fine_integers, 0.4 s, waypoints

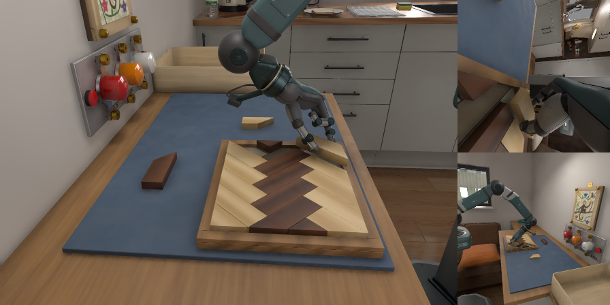R 429 -101 65, -23 58 -78, -93 -37 0, 23, tips 14 20 125, 15 70 125, 7 44 65. Base. Camera 773 446 382, -24 -85 -48, -96 28 -2
42880,-10111,6454,-21989,14921,7712,2250,1449,1979,12485,1511,7022,12546,662,4437,6464,0,0,0

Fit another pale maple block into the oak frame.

42880,-10108,5438,-21957,14937,7691,750,1538,2591,12339,1586,6372,12436,663,4447,6466,0,0,1
